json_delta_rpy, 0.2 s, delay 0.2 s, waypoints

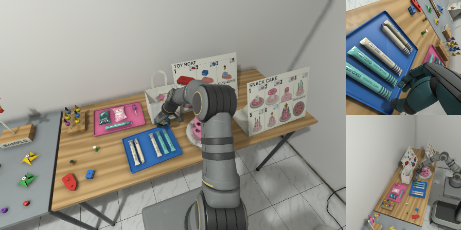R 536 -4 92, 14 -29 -95, 19 95 -27, 23, tips 13 21 104, 18 57 105, 4 57 105. Base. Camera 14 133 775, 63 -22 -75, -33 -94 0

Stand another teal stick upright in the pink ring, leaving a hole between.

{"arm": {"position": {"x": 3.5, "y": 37.0, "z": -44.8}, "rotation": {"roll": 9.0, "pitch": 9.6, "yaw": 13.8}, "thumb": {"thumb_x": 0.0, "thumb_y": 1.6, "thumb_z": -0.5}, "index": {"index_x": 0.0, "index_y": 0.8, "index_z": -0.6}, "middle": {"middle_x": 0.0, "middle_y": 0.8, "middle_z": -0.1}}, "base": {"forward": -0.2, "left": 0.4, "turn_left": 0.0}}
